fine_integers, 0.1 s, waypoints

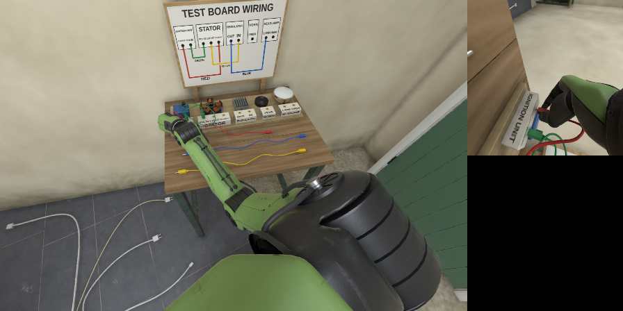R 708 -220 65, 67 -59 -45, 67 74 3, 0, tips 14 38 123, 16 58 126, 7 45 63, -10 43 56. Base. Camera 105 -44 613, 46 -37 -81, -63 -78 0
70835,-22032,6517,7628,19195,-4365,0,1410,3782,12341,1605,5826,12573,673,4502,6295,-995,4315,5637,0,0,0

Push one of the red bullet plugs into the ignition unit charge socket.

70542,-22451,5254,7509,19364,-4425,0,1905,6466,11103,2173,2818,11101,659,4516,6318,-993,4318,5629,-5,22,-7
